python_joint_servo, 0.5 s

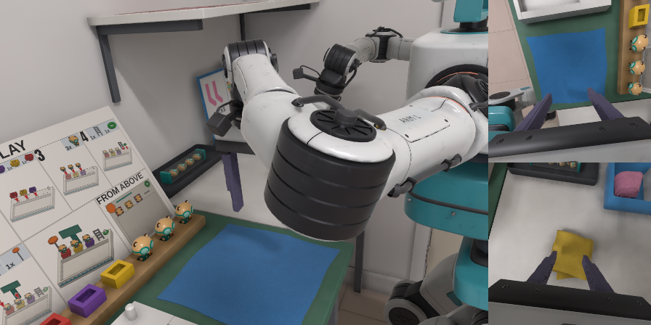R joints 93 26 -88 120 -108 90 -93, 427 -46 72, 36 4 -93, 12 -99 0, 64. L joints 138 82 -122 130 -73 94 -33, 318 320 117, 1 -8 -100, 99 16 0, 90. Torso joints 267. Base. Camera -12 794 459, 56 -73 -40, -81 -58 -8
right.servo_j([1.615, 0.448, -1.540, 2.094, -1.880, 1.577, -1.625])
right.gripper.move(0.064)
left.servo_j([2.400, 1.430, -2.127, 2.266, -1.271, 1.638, -0.584])
left.gripper.move(0.090)
torso.move(0.267)
base.move(0.000, 0.000, 0.000)

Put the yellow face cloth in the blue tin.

right.servo_j([1.556, 0.365, -1.647, 2.078, -2.041, 1.596, -1.357])
left.servo_j([2.398, 1.431, -2.129, 2.267, -1.274, 1.636, -0.585])
torso.move(0.268)
